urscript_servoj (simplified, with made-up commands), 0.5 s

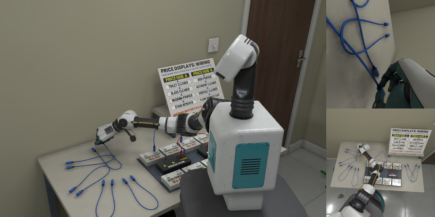R joints 12 53 71 64 -38 -70, 506 -642 32, 37 -52 -77, 82 58 0, 1, tips 18 35 106, 19 58 108, 6 44 67, -9 40 59, -21 40 54. Torso joints 351. Base. Camera 298 799 899, -7 -90 -42, -100 7 2
servoj([0.2162, 0.9271, 1.2441, 1.1190, -0.6595, -1.2253])
rq_move(252)
set_thumb([0.018, 0.035, 0.106])
set_index([0.019, 0.058, 0.108])
set_middle([0.006, 0.044, 0.067])
set_ring([-0.009, 0.040, 0.059])
set_little([-0.021, 0.040, 0.054])
set_torso([0.351])
set_base([0.000, 0.000, 0.0000])

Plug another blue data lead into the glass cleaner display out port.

servoj([0.1968, 0.9642, 1.2918, 1.1161, -0.6723, -1.1700])
rq_move(254)
set_thumb([0.018, 0.039, 0.104])
set_index([0.020, 0.053, 0.106])
set_middle([0.006, 0.045, 0.063])
set_ring([-0.010, 0.041, 0.057])
set_little([-0.021, 0.041, 0.052])
